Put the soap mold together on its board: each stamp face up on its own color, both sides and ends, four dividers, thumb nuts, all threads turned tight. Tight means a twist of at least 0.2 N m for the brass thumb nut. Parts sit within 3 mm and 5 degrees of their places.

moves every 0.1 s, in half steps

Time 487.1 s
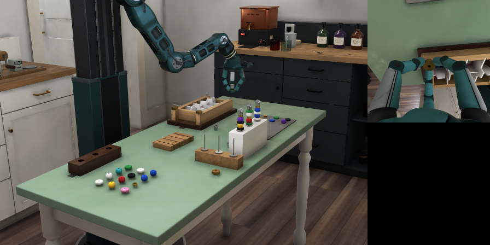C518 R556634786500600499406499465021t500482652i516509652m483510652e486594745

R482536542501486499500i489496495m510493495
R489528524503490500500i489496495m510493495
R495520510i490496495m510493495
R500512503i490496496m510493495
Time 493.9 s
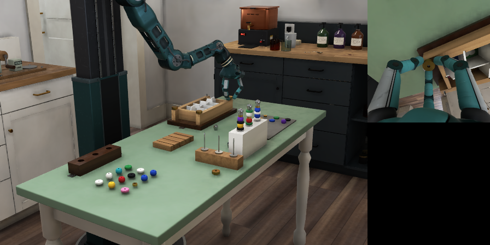C518 R554645792500600499401499488026t500479653i518511652m482510653e485593749

R501502499501466499500t500507497i491495496m509495496
R500504497500550500500t500510495i485491493m515492492
R500504500499598501500t500509496i488493494m513492493
R500502500499614501500
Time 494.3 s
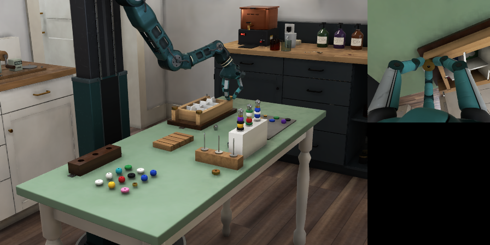C518 R554645792499600500400499505021t500481651i516509651m483510652e486592751

R500502500500616500500t500509496i488493494m514492493
R500502500499616499500t500508497i489494495m512493494
R500500500499610499500t500503499i495497498m505497498
R501502501500602500500t500499500i501500500m499500500
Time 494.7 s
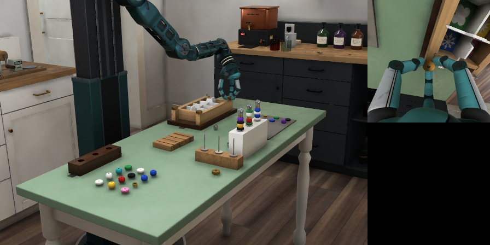C518 R554645792500600500438500579021t500481652i516509652m483510652e494581762

R500502500500572500500t500499500
R500500500499532501500t500498500i501501500m498501500
R500502500
hold
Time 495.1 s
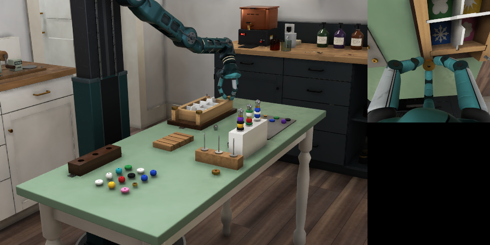C518 R554645792499600500468500595026t500479652i518510652m481511652e501571767

hold
hold
Ri501500500m499500500
R501504501t500499500i501501500
hold
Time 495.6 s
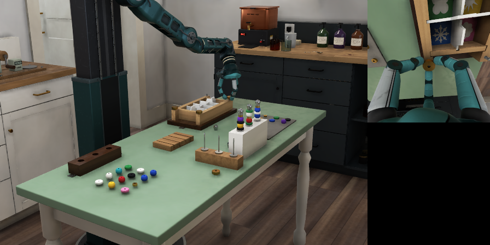C518 R554645792499600500467500594027t500479652i518511652m481511652e501571767

Rt500498500i502501500
hold
Rt500499501m499500500
R501502501500490500500
R501504501500456500500
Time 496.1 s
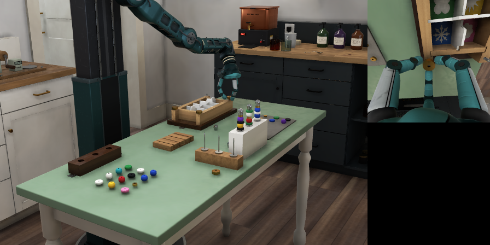C518 R554645792499600500460500592030t500477653i520512652m480512652e500572766

R501504501501422499500
R499502499501400499500
R499502499500388500500
R499502499500384500500
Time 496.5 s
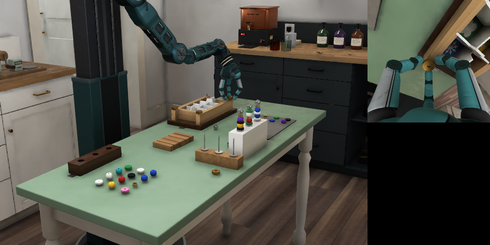C518 R554645792499600499408499538030t500477653i520512652m480512653e490587757

R501502499501384499500t500503500i499499501m502499500
R501502499501388499500t500505500i497498501m504497500
R501502499500402500500t500505500i496498500
R501502499500474500500t500502499i498499499m502499499
